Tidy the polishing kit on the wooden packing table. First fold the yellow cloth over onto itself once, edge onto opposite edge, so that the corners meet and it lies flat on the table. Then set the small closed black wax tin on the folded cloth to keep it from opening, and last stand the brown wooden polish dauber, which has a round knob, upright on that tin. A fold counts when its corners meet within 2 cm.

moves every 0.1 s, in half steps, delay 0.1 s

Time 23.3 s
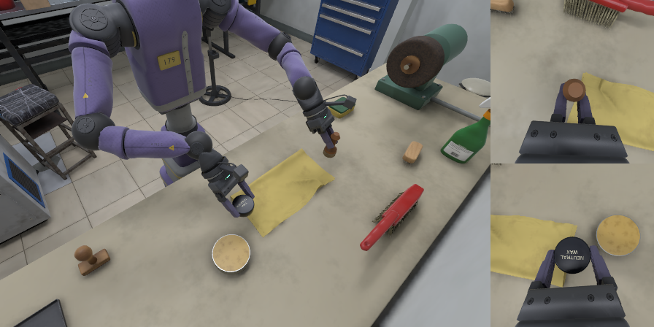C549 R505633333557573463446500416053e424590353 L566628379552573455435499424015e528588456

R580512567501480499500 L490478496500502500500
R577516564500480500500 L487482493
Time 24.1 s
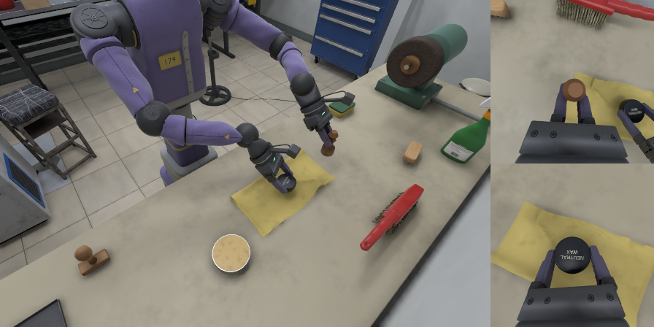C549 R532642354563573475462500407053e447592367 L563624377550573454433499426015e528588454

hold
hold
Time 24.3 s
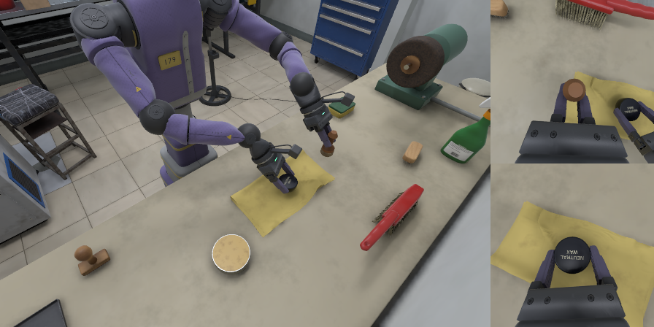C549 R532642354563573475462500407053e448592367 L563625377550573454433499426015e528588454

hold
hold
R493496502
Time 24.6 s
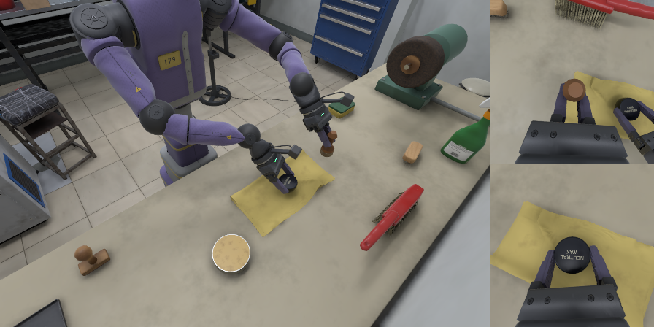C549 R532642354563573475462501407053e448592367 L563625377550573454433499426015e528588454

R492496500
L494496500
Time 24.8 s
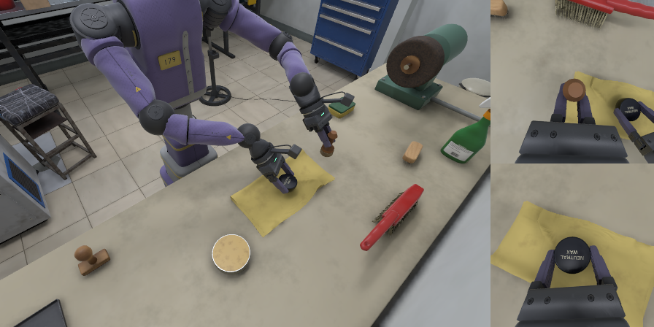C549 R532642354563573475462501407053e447592366 L563625377550573454433499426015e528588454

hold
hold
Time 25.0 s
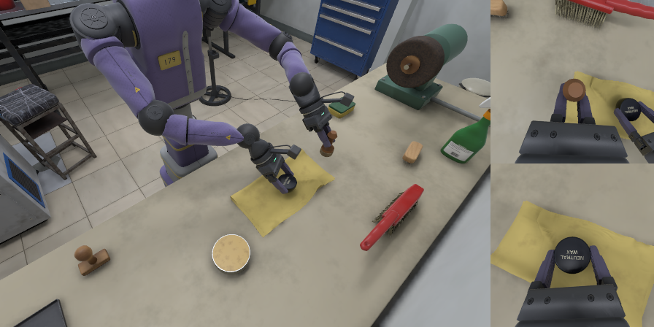C549 R532642354563573475462501407053e447592366 L562624377550573454433499426015e528588454

hold
R496510502497500500500
R496522502
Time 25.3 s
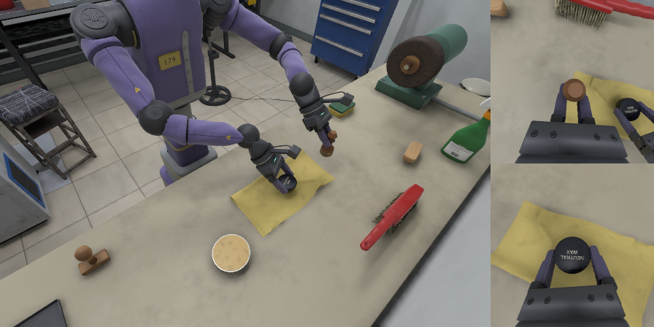C549 R532642354563573474462500407053e447593367 L562624377550573454433499426015e528588454

R494520503
R493514502
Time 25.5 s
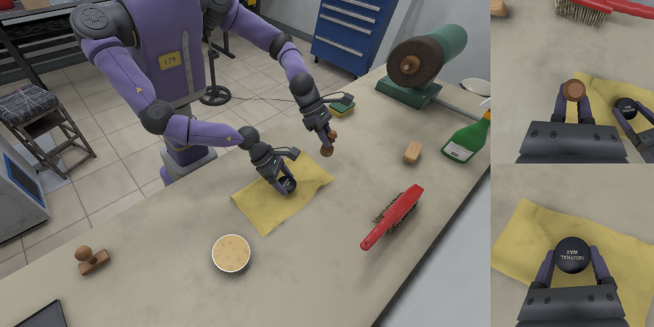C549 R532645354563573474462499407053e448593368 L562625377550573454433499426015e528588454

R494506500
R496500502500498500515
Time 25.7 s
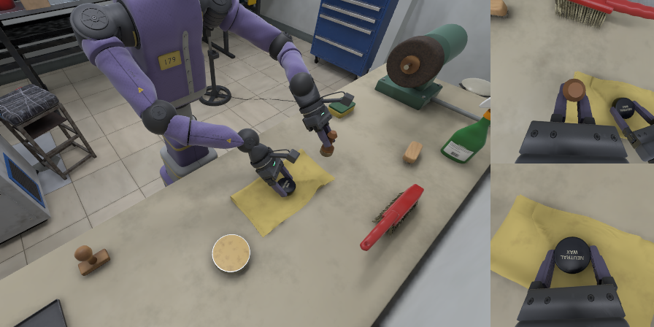C549 R532647354563573474462499407053e448594369 L562624377550573454433499426015e528588454

hold
hold
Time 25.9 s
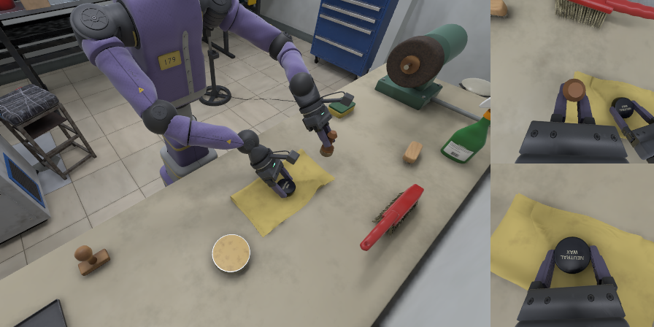C549 R532647354563573474463499407053e448594369 L562624377550573454433499426015e528588454

hold
R494494503
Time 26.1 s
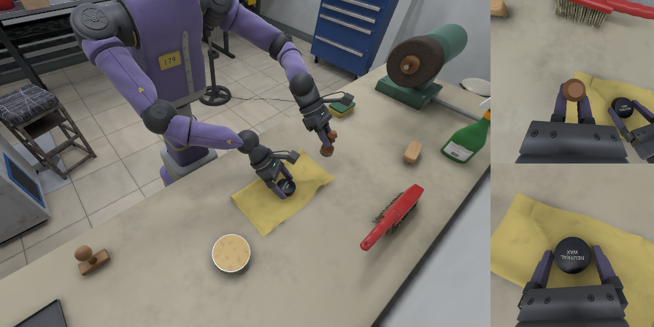C549 R532647354563573474463499407068e448594369 L562624377550573454433499426015e528588454

R489478503
R479458499500502500500 L493498499
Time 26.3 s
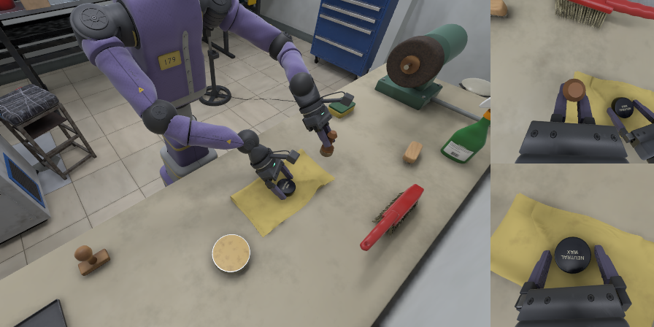C549 R532646354563573474463499407068e447593367 L562625377550573454433499426015e528588454

R464442491500506500500 L477496486500506500500
R449432482501510501500 L457494473500514500500
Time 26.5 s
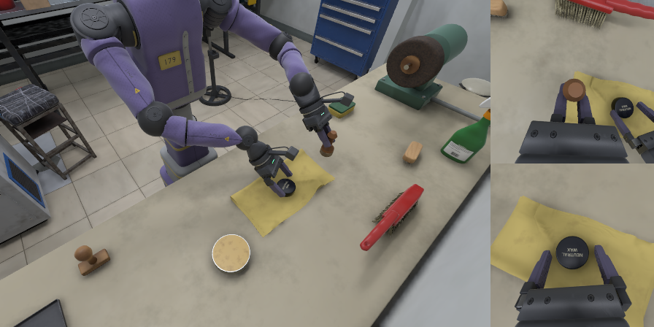C549 R529641354563573473462499408068e443593363 L562625376550573454433499426015e528588453

R435434469501514501500 L438494458500520497500
R430442458503518503500 L425496448499524499500
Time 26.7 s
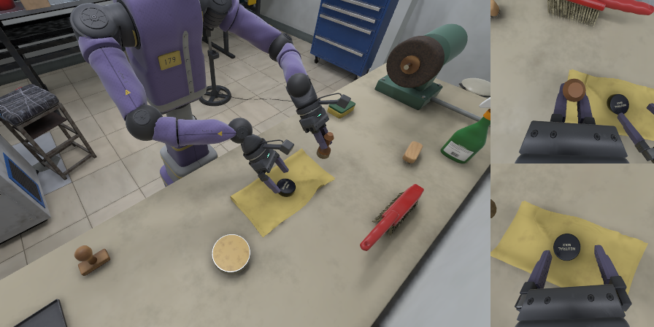C549 R523633351561573471458499409068e437591357 L556624372547573451428499430015e527589451

R424454453503522503500 L421504444500526500500
R422460451502522504500 L422510446500526500500e480520454
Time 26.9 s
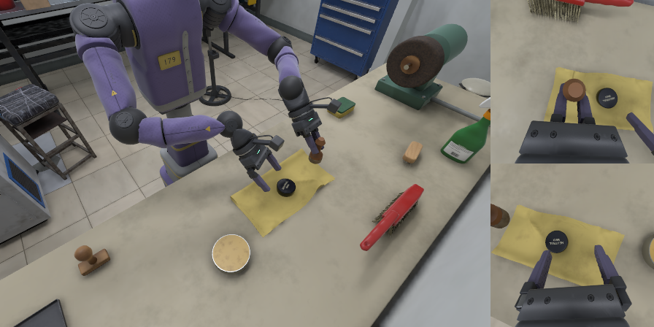C549 R516628346559574467451500413068e430589353 L548624366543573446422500437015e526590447

R419466451502522504500 L429514452500522500500e478522460
R421472453503520503500 L438518461499520501500
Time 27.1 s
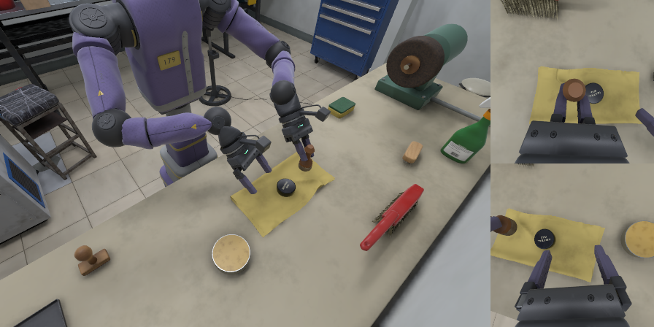C549 R507623341555575463444500417068e424587350 L540626360538573443416500445015e524593443

R432480461501516501500 L451518470500512500500
R451486473500514503500 L465514478500504500500
